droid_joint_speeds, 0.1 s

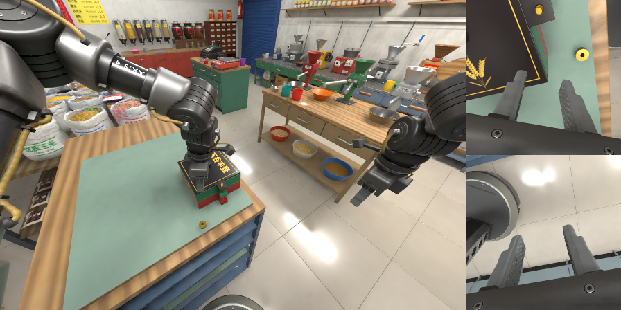R joints 136 56 -125 133 -77 21 129, 388 -365 192, 1 0 -100, 54 -84 0, 46. L joints 125 7 -121 112 -61 24 103, 459 107 165, 0 12 -99, -100 -5 -1, 39. Torso joints 749. Base. Camera 134 0 573, 75 0 -66, 0 -100 0

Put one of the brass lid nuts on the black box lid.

[-0.07, 0.00, -0.02, 0.01, 0.03, -0.08, 0.01, 0.58, -0.24, 0.11, 0.07, 0.94, 0.28, -0.87, -0.35, 0.64, 0.025, 0.000, 0.000, 0.00]
